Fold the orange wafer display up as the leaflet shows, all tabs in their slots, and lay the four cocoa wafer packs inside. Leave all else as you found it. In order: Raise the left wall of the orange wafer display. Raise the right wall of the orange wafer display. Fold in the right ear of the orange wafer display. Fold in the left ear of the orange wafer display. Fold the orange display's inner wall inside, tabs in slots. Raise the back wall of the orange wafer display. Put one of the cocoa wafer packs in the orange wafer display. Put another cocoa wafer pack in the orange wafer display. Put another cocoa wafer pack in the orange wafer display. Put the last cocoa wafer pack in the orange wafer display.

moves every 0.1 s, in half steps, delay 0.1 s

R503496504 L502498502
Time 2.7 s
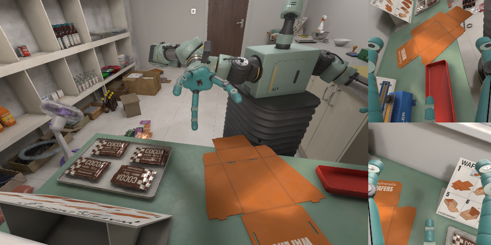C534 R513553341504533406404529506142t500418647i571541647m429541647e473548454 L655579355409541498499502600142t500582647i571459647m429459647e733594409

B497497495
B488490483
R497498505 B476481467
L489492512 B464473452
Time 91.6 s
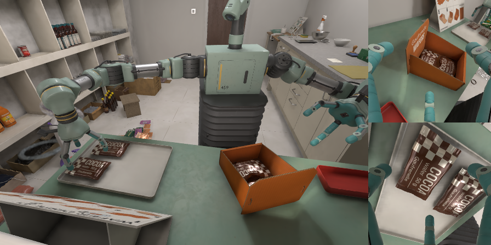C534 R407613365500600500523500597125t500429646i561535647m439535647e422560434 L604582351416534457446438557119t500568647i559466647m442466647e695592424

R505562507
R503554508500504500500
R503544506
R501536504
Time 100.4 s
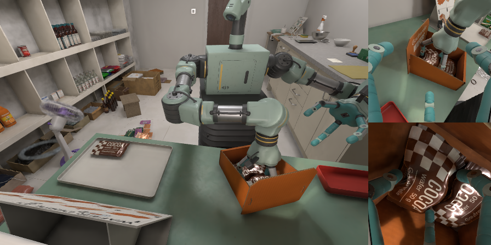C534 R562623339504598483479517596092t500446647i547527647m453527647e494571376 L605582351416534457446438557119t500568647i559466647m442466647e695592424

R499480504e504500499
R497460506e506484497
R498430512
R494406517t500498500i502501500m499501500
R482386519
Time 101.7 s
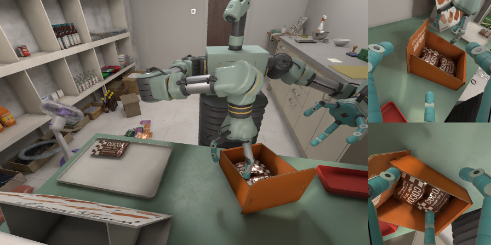C534 R536598338504598483479517596101t500442647i551529647m450529647e473555382 L604582350416534457446438557119t500568647i559466647m442466647e695593424

R357506550506512501500t500497500i502502500m498501500
R361506563506514501500
R364506567506514501500t500498500i502502500m497501500
R364506569506514501500
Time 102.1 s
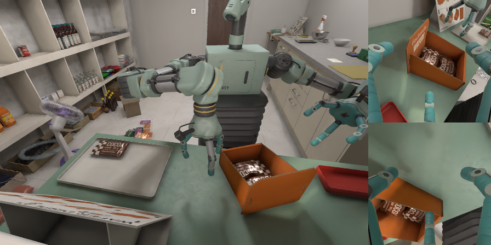C534 R513599344503599485485515598105t500439647i553531647m448530647e455556392 L604582351416534457446438557119t500568647i559466647m442466647e695592424

R366508569508514501500t500498500i502501500m498501500
R366508569508514501500
R366506569508514501500t500497500i502501500m498502500
R364506569506514501500
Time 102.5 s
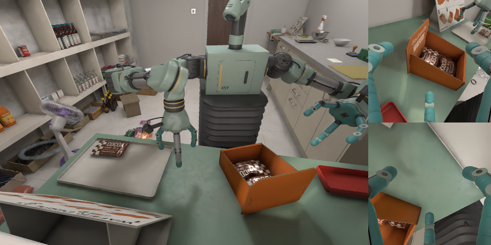C534 R489601355501599489493511599110t500437647i555532647m446531647e436558410 L604582351416534457446438557119t500568647i559466647m442466647e695592424

R366506569506514499500i502501499m498502499
R366506569506514499500
R366506569508514501500t500498500i502501500m498501500
R366506569508514501500i502501500
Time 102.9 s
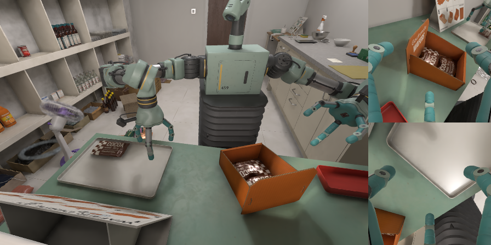C534 R468602366501600492501508600114t500435647i556533646m444533646e425559428 L604582351416534457446438557119t500568647i559466647m442466647e695592424

R366506569508514501500t500497499i502501500m498501500
R366506569506514501500
R366506569506514501500t500498500i502501500m498501500
R368512568506514501500
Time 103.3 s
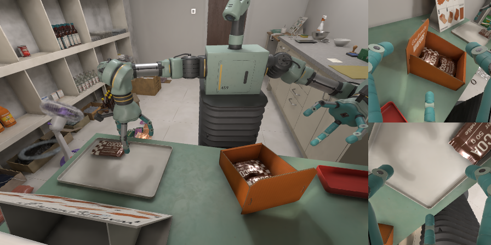C534 R449603375501600496507504600119t500432646i558534647m442534647e420560440 L604582351416534457446438557119t500568647i559466647m442466647e695592424

R368520566506512501500t500498500i503501500m498501500
R373536564504510501500i502501500
R383548560504508501500
R417542546
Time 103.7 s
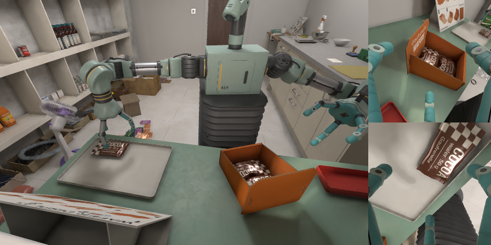C534 R428606385500600499514501599124t500430647i561535647m440535647e417562454 L604582351416534457446438557119t500568647i559466647m442466647e695592424

hold
R485508510
hold
hold
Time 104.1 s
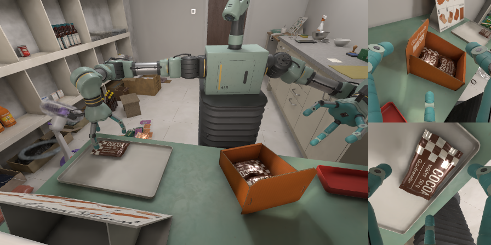C534 R417612391500600500516500599124t500430646i561535647m440535647e416564460 L604582351416534457446438557119t500568647i559466647m442466647e695592424

hold
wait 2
R504496501
hold
hold
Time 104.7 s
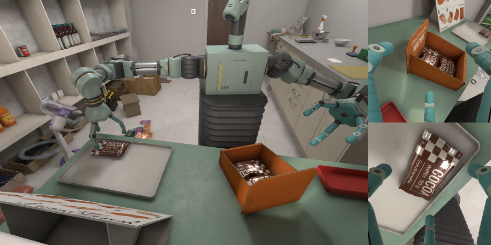C534 R417612391500600500516500599124t500430646i561535647m440535647e416564460 L604582351416534457446438557119t500568647i559466647m442466647e695592424

hold
hold
R500524502
R500548502
R500566502
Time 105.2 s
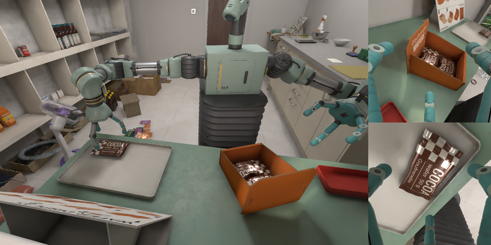C534 R418612390500600500516500599124t500430646i561535647m440535647e416564460 L604582351416534457446438557119t500568647i559466647m442466647e695592424

R500566502
R500556502
R500546502
R500532502
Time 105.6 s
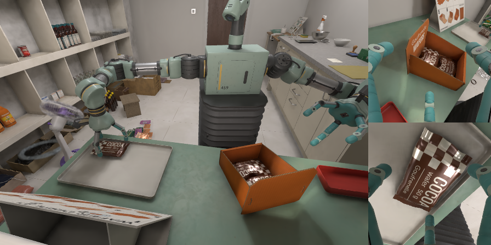C534 R417623390500600500516500599124t500430646i561535647m440535647e416565461 L604582351416534457446438556119t500568647i559466647m442466647e695592424

R500518498
R499506490
R498500482m499500500
R497496480
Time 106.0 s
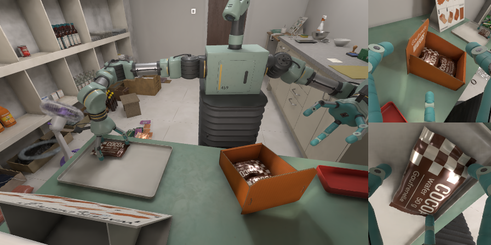C534 R417627390500600500516500599124t500430646i561535647m439535647e416566460 L604582351416534457446438557119t500568647i559466647m442466647e695592424

R498492486
R501484496
R503476506
R504480518
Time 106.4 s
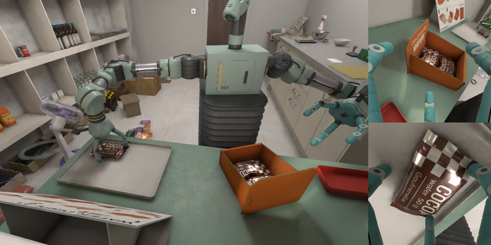C534 R417627387500600500516500599125t500429646i561536647m439536647e416566458 L604582350416534457446438556119t500568647i559466647m442466647e695592424

R505494524
R505512522
R504524514
R501522508
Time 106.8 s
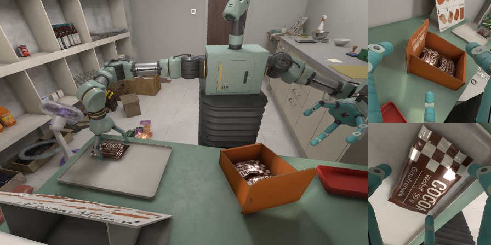C534 R417626390500600500516500599125t500429646i561535647m439535647e416565460 L604582351416534457446438557119t500568647i559466647m442466647e695592424

hold
hold
R502498502t500505500i496498500m503498500
Rt500512500i490494500m510494500
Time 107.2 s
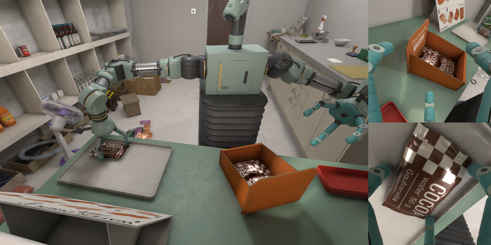C534 R417629391500600500516500599125t500429646i561535647m439535647e416566461 L604582351416534457446438556119t500568647i559466647m442466647e695592424

Rt500512500i490494500m510494500
Ri490494500m510494500
Rt500505500i490494500m510494500
Rt500504500i489494500m511494500
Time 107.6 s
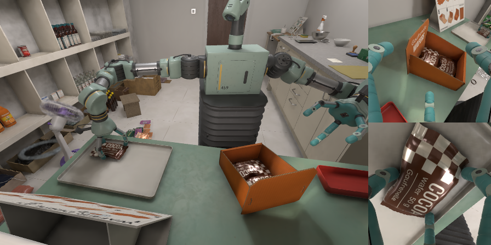C534 R417629391500600500516500599103t500441646i552530646m448530647e416566461 L604582351416534457446438557119t500568647i559466647m442466647e695592424

Rt500506500i489494500m510494500
Rt500508500i496497500m509495500
Rt500509500i496497500m504497500
Rt500509500i496497500m504498500
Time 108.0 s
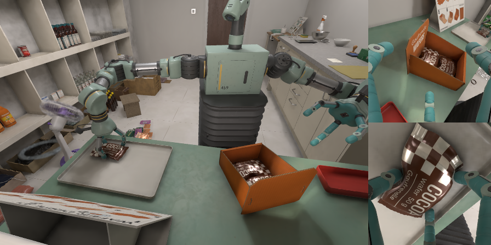C534 R417629391500600500516500599084t500447646i542525647m459524647e416566461 L604582351416534457446438557119t500568647i559466647m442466647e695592424

Rt500500501i497498500
Rt500503500i492495499m509495499
Rt500507499i488492498m513492498
Rt500510499i487492498m513492498
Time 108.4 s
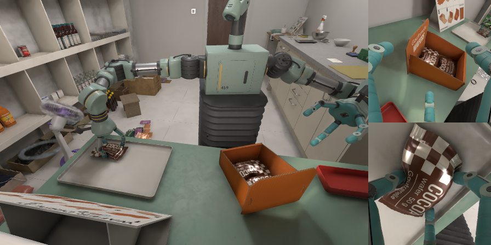C534 R417629391500600500516500599079t500449647i540524647m461523647e416566461 L604582351416534457446438557119t500568647i559466647m442466647e695592424

Rt500511499i488492498m512493498
Rt500509499
Ri495496499m505496499
Ri497498500m503498500
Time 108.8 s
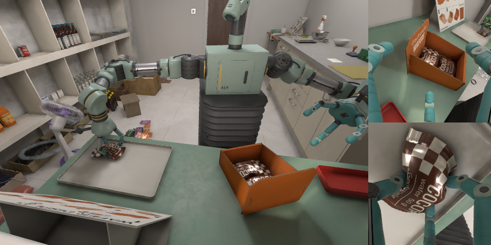C534 R417629390500600500516500599055t500458646i529517645m473516645e416566461 L604582351416534457446438557119t500568647i559466647m442466647e695592424

Rt500503500i499499500m502499500
Rt500502500m501499500
Ri500499500m500499500
hold
Rt500501500
R502486502m500500501
